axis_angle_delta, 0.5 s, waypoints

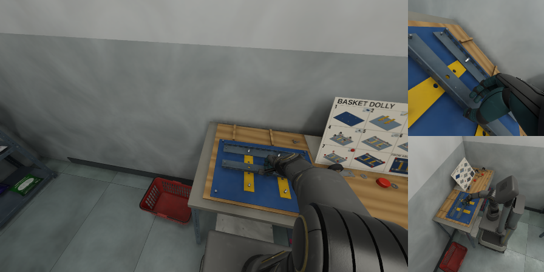R 420 -19 934, 0 0 -100, 100 0 0, 21, tips 13 23 105, 20 56 105, 5 56 106. Base. Head 11 45. Camera 19 175 1496, 69 14 -71, 19 -98 0

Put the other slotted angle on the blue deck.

position: 0.0 -0.1 -1.6; gripper: 2.1; thumb: 0.0 -0.1 0.0; index: 0.0 0.0 0.0; middle: 0.0 0.0 0.0
